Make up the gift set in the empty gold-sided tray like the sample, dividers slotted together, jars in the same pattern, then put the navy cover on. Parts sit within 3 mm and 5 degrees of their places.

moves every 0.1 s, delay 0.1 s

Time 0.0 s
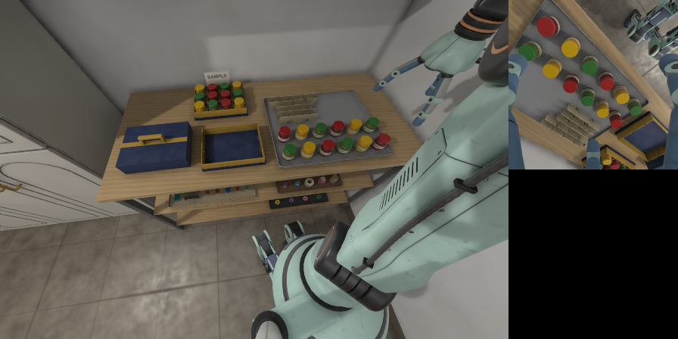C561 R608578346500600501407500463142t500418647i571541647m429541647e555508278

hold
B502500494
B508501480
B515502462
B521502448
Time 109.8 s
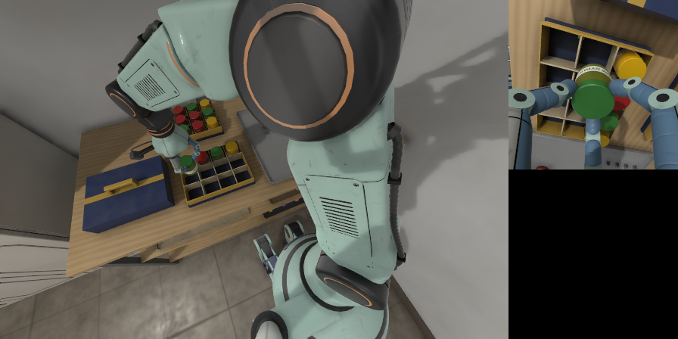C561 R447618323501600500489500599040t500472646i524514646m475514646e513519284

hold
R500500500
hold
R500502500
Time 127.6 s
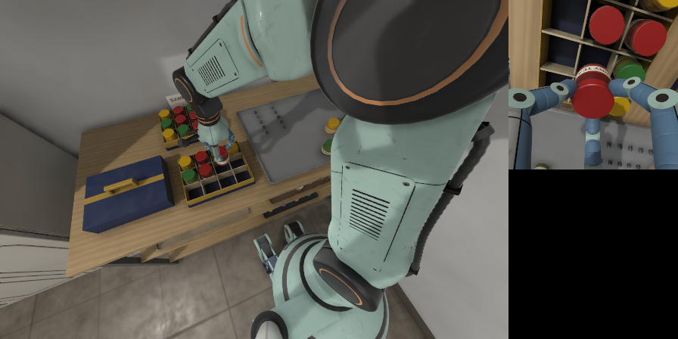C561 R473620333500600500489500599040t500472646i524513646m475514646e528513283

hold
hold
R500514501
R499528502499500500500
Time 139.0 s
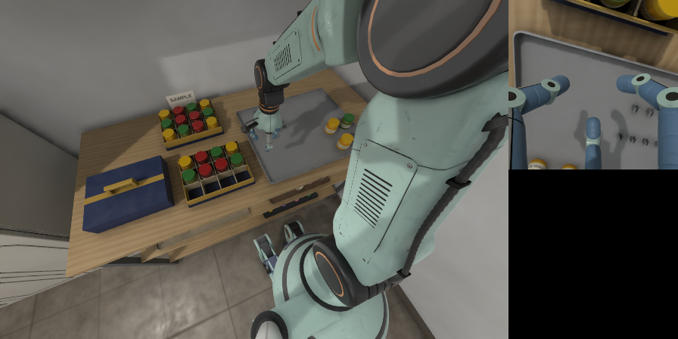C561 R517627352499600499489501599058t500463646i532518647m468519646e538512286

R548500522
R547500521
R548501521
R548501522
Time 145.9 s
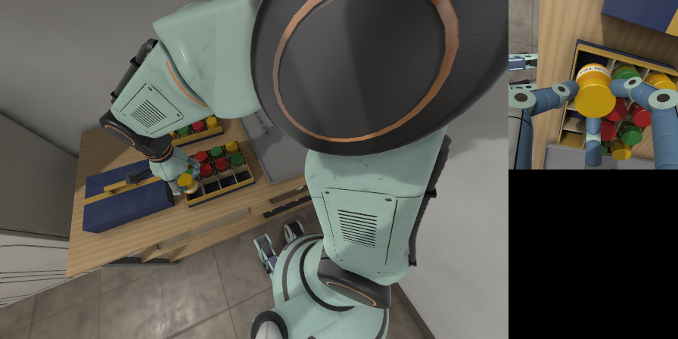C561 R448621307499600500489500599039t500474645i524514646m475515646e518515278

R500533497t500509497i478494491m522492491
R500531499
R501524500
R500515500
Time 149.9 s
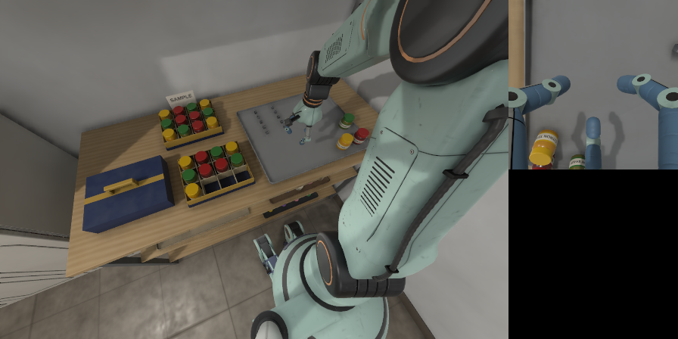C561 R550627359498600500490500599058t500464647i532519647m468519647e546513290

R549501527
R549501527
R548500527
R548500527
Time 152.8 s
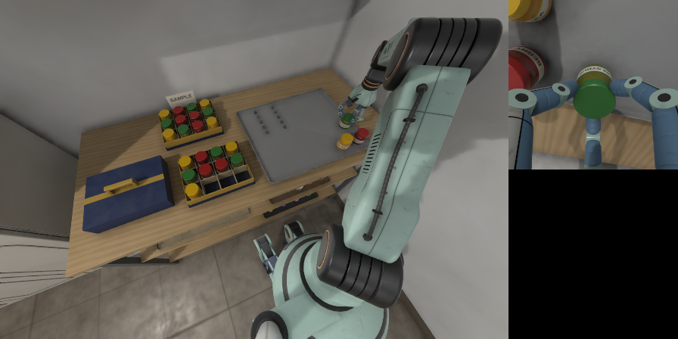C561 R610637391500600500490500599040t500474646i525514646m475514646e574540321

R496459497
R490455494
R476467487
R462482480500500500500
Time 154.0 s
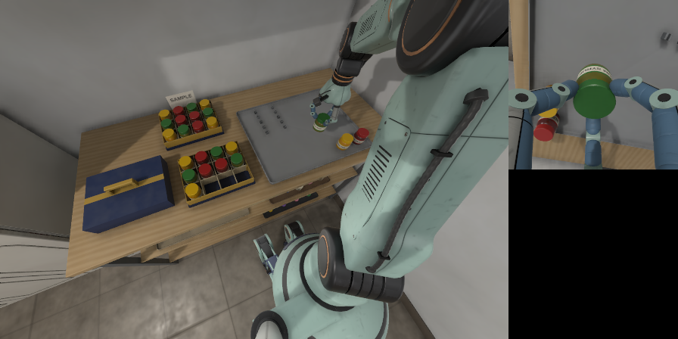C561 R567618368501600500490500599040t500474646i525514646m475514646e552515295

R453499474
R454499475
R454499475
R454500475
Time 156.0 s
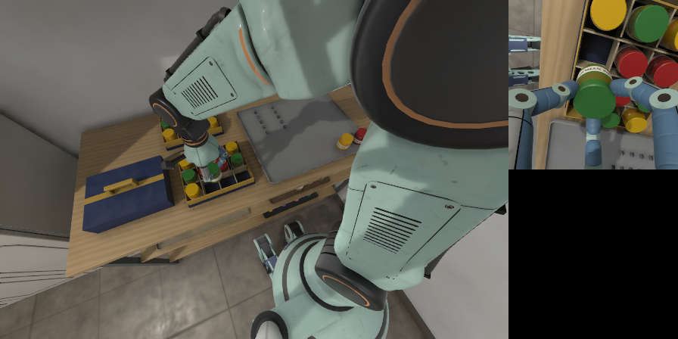C561 R467618315500600500490500599039t500474646i525514646m475515646e531510276

R488508494
hold
R500500500
hold
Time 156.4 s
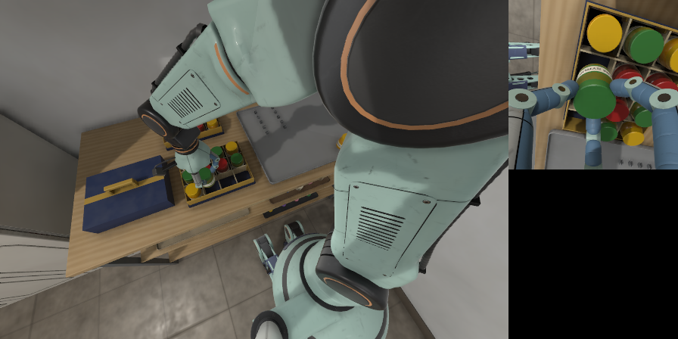C561 R463621312500600499490501600039t500474646i525514646m475515646e526512277

R500502500
R501514499
R501526499499499500500
R501533499
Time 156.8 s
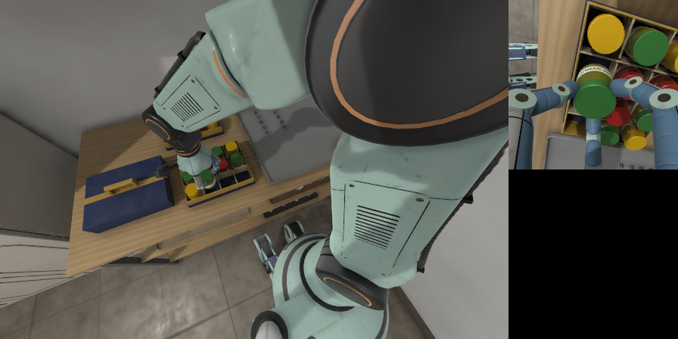C561 R463625312500600499490501599039t500474646i525514646m475515646e525512278

R500532499
R500524500
R501515500
R501507500
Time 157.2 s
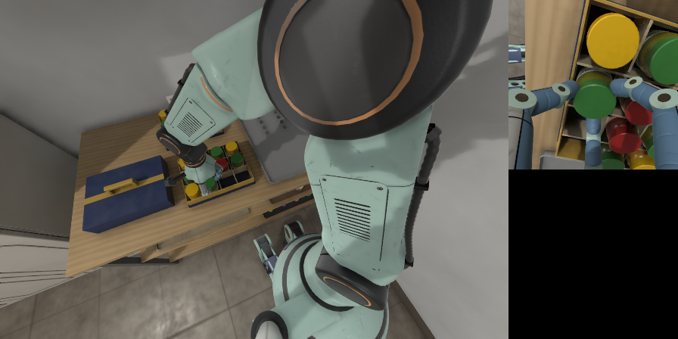C561 R463637312500600498489502599039t500474646i525514646m475515646e519516282

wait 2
R500500500t500510496i486492494m515493494
Rt500504499i495497499m505497499
Rt500499500i501501500m499500500
Rt500497500i502502500m497502500
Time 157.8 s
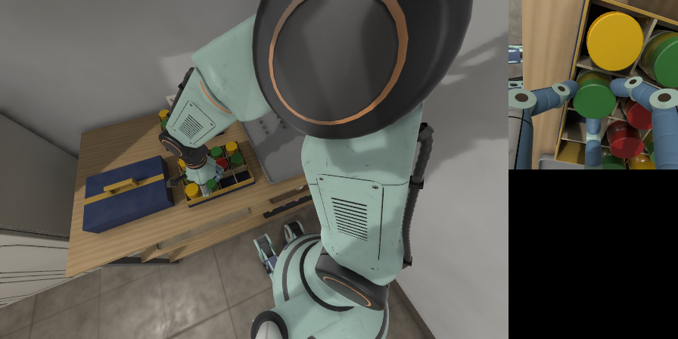C561 R463638312500600499489501599040t500474646i525514646m475515646e518516283

Rt500495500i504503500m496503500
Rt500490500i507504500m493504500
Rt500492500i505503500m495503500
Rm497501500
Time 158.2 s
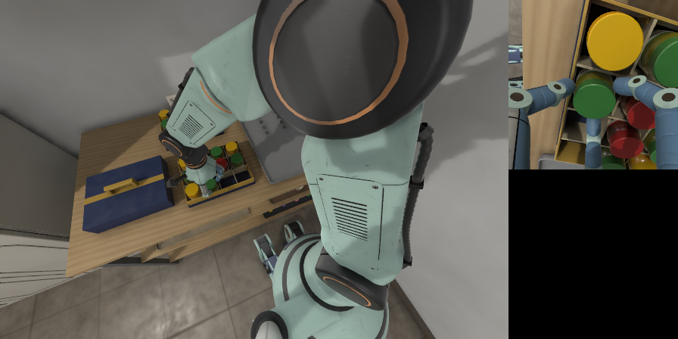C561 R463638312500600499489501599051t500468647i529517646m471517647e518516283

R500498500t500499500
R501486500
R504473502
R519473508
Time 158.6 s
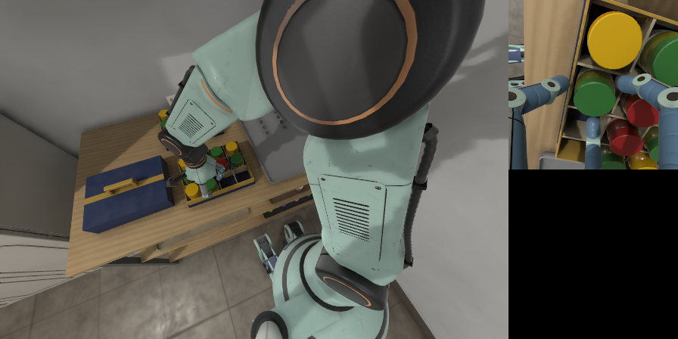C561 R463636312500600499489501599058t500463647i532519646m468518647e520515282

R535480514
R545490517
R548497518
R550500519
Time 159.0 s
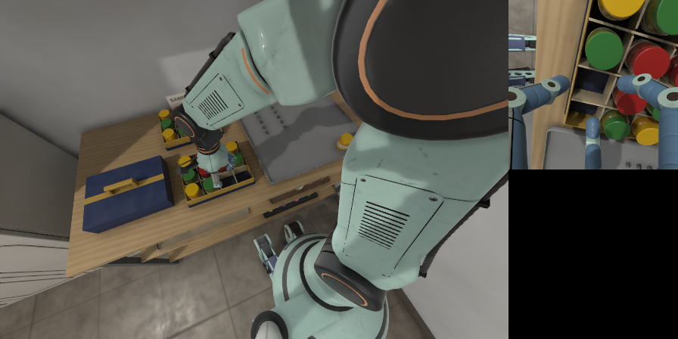C561 R476627317499600499489501599058t500463647i532519646m468518647e531510278

R551500520
R551500520
R551500519
R550500519
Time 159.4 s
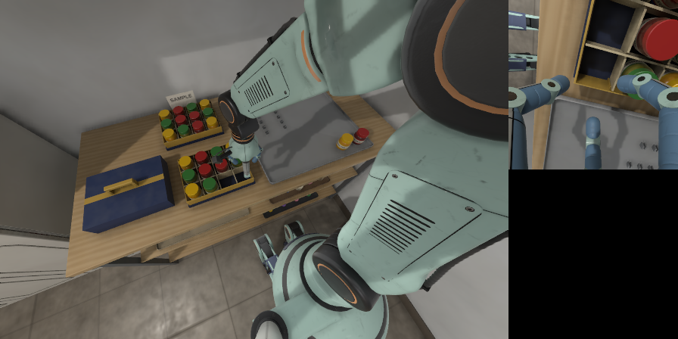C561 R498627325499600498489501599058t500463647i532519646m468518647e539508274

R551500520
R550501519
R550501519
R550500520
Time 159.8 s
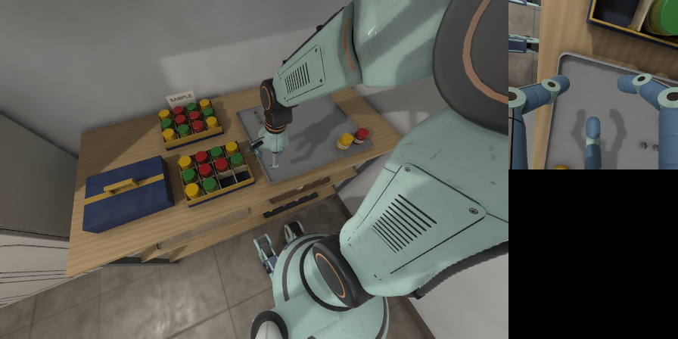C561 R517627332499600499489501599058t500463647i532519646m468518647e543507273

R550500520
R551501520
R552501520
R551501520
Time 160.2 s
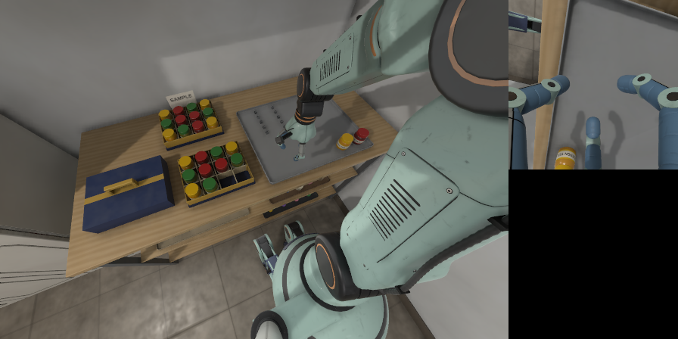C561 R539627340499600499489501599058t500463647i532519646m468518647e545508276

R550501520
R551501521
R552500521
R552501521501500500500
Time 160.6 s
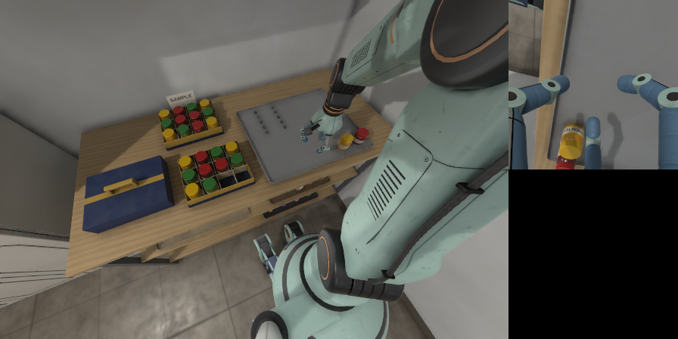C561 R564627349499600499489501599058t500463647i532519646m468518647e549510284

R551501520
R551501520
R551501520
R550501520
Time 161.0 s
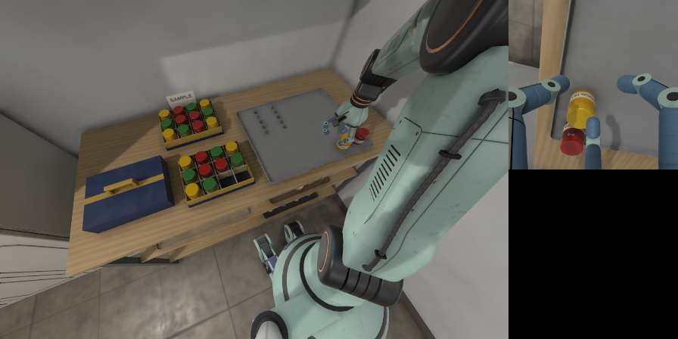C561 R586627358499600500489500599058t500463647i532519646m468518647e557515294

R550501520
R549501519
R544502517
R533507513
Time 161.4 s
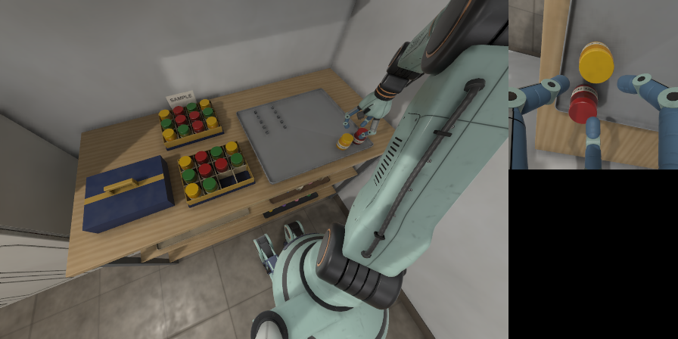C561 R608627366499600499489500599058t500463647i532519646m468518647e568522303

R523511509
R511509505
hold
hold
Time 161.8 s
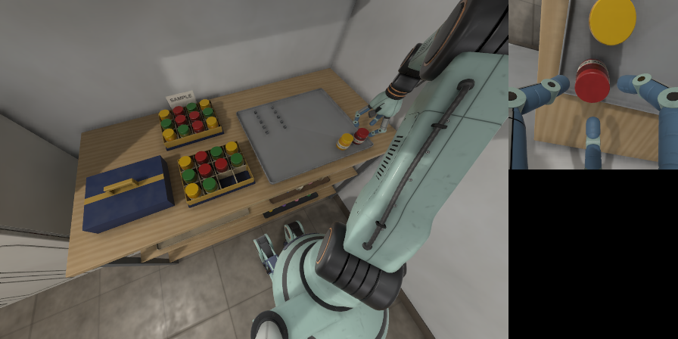C561 R618630370499600499489500599058t500463647i532519646m468518647e574527308

hold
R500510499t500505500i496498500m504498500
R501520499501501499500
R501519500t500505500i496498500m504498500
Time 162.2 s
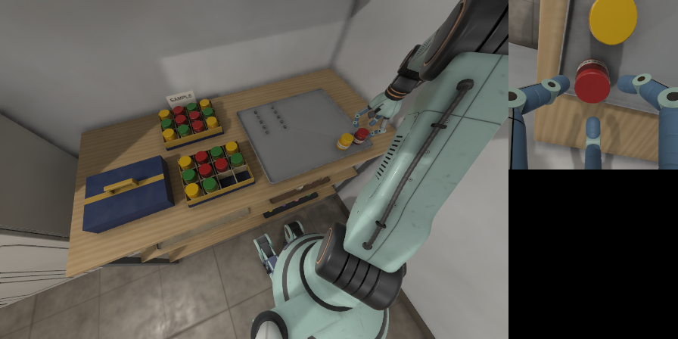C561 R619632370500600500489500599057t500464647i532519646m468518647e575528308

R500512500500500500500t500505500i496497500m504498500
R499506499t500505500i496497500m504498500
Rt500505500m504498500
Rt500505500i496498500m504497500
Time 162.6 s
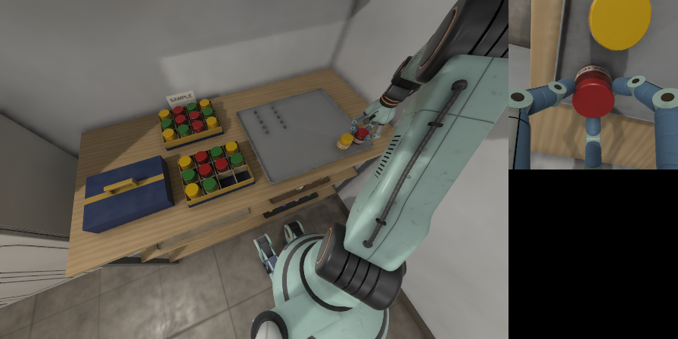C561 R619638369500600500489500599045t500471647i527515646m473516647e576529310

Rt500502499i497498499m503498499
Rt500508497i490494496m510494496
Rt500513494i483490492m517490492
Rt500515494i481489491m519488491
R500497501m519489491
R501484501
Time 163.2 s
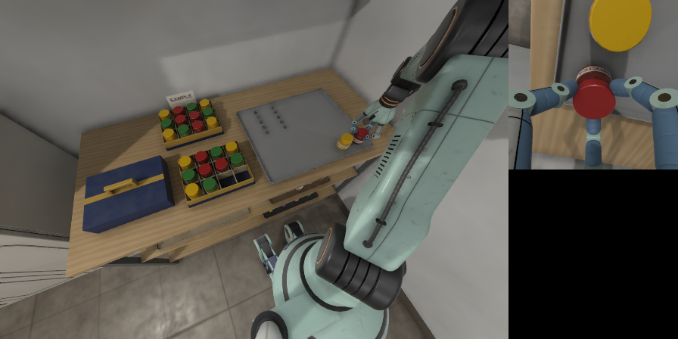C561 R619638369500600500489500599040t500473646i525514646m475515646e575529310

R500470500i482490492
R494459497
R486454495
R471467489
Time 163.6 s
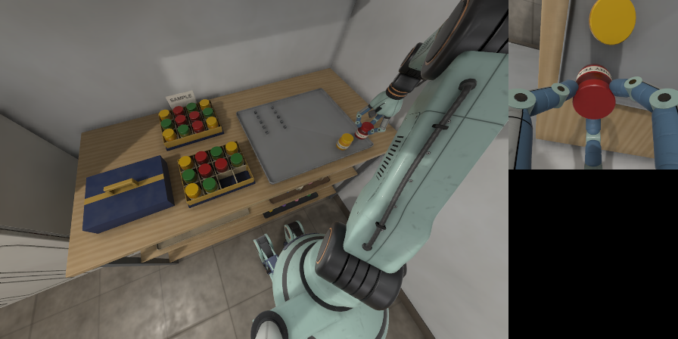C561 R618627369500600500489500599040t500473646i525514646m475514646e573525306

R457482484
R450494481
R448498481
R448500480
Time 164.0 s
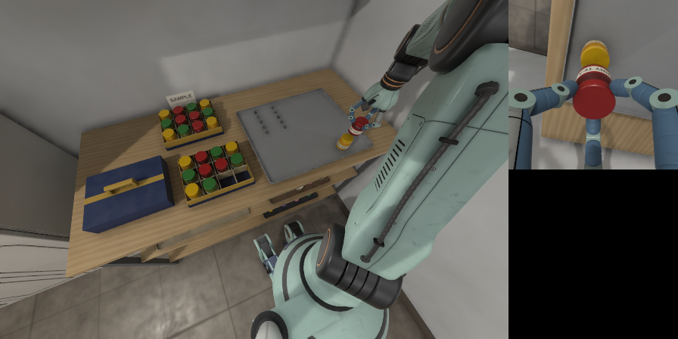C561 R604617364501600501489499599040t500473646i525514646m475514646e562516296

R448499480
R448499480
R448500480
R449500481
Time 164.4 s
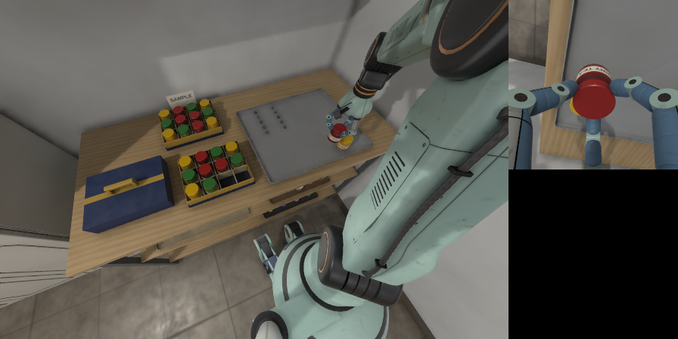C561 R579617355501600501490499599040t500473646i525514646m475514646e552511285

R448499481
R448499480
R448499480
R447500481499500501500
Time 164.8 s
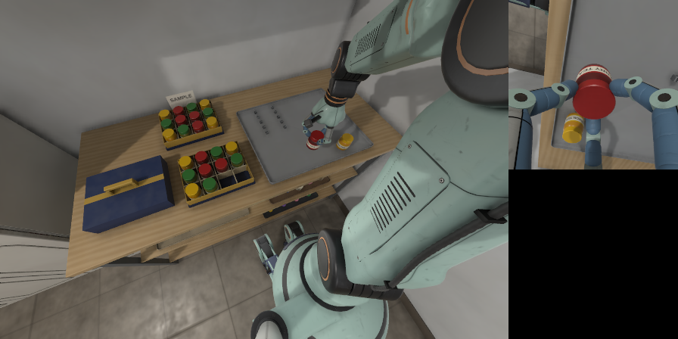C561 R556617347501600501490499599040t500473646i525514646m475514646e546507275

R448500481
R448499481
R447499480
R448500481
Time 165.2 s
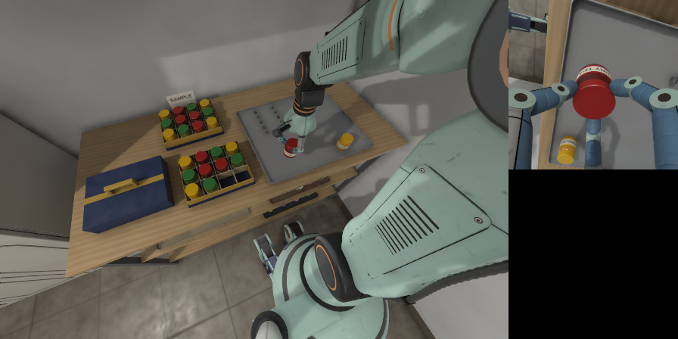C561 R534617338501600500490500599040t500473646i525514646m475514646e545506268

R447500481
R448500482
R447500481
R446500481
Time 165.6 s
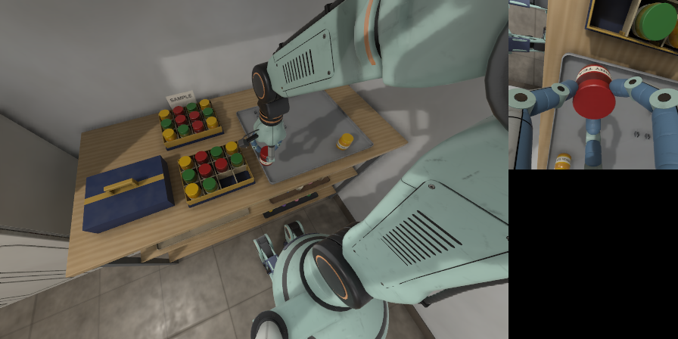C561 R511618330501600500490500599040t500473646i525514646m475514646e545506267

R447500481
R450500482
R455502484
R463507487
